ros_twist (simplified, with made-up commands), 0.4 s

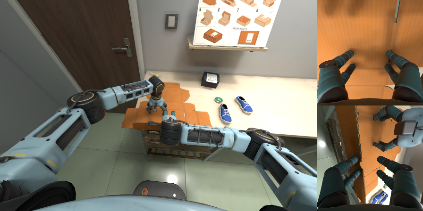R 437 -19 89, 67 -1 -74, 74 0 67, 41, tips 19 -34 131, 19 23 129, -19 23 129, -19 -33 131. L 550 56 17, 1 -1 -100, 0 100 -1, 71, tips 18 43 131, 19 -44 131, -19 -44 131, -19 44 131. Base. Camera 128 7 575, 64 6 -76, 9 -100 0

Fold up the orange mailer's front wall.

right_twist: {linear: {x: 0.070, y: -0.020, z: -0.034}, angular: {x: 0.01, y: 0.01, z: 0.00}}
right_gripper: {position: 0.054}
right_thumb: {thumb_x: 0.000, thumb_y: -0.027, thumb_z: 0.002}
right_index: {index_x: 0.000, index_y: 0.042, index_z: 0.005}
right_middle: {middle_x: 0.000, middle_y: 0.042, middle_z: 0.005}
right_ring: {ring_x: 0.000, ring_y: -0.040, ring_z: 0.003}
left_twist: {linear: {x: 0.000, y: -0.001, z: 0.000}, angular: {x: 0.00, y: 0.00, z: 0.00}}
left_gripper: {position: 0.072}
left_thumb: {thumb_x: 0.000, thumb_y: 0.000, thumb_z: 0.000}
left_index: {index_x: 0.000, index_y: 0.000, index_z: 0.000}
left_middle: {middle_x: 0.000, middle_y: 0.003, middle_z: 0.000}
left_ring: {ring_x: 0.000, ring_y: -0.003, ring_z: 0.000}
cmd_vel: {linear: {x: 0.000, y: 0.000}, angular: {z: 0.000}}
